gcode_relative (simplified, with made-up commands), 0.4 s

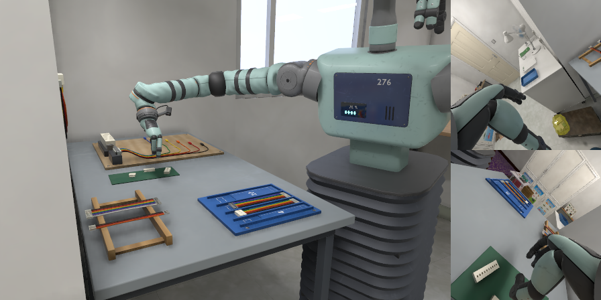R 428 -499 60, 1 1 -100, 44 90 1, 20, tips 13 17 90, 14 62 92, 6 36 62. L 427 177 386, 0 0 -100, -100 0 0, 81, tips 13 10 103, 18 -89 104, 3 -90 105. Base. Camera 980 292 330, -71 -65 -25, -68 74 0

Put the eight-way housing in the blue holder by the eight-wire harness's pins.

T1 G91 G1 X6.2 Y-43.5 Z-21.5 A0.0 B0.2 C-1.3 S19.7
T2 G91 G1 X0.2 Y-0.3 Z0.0
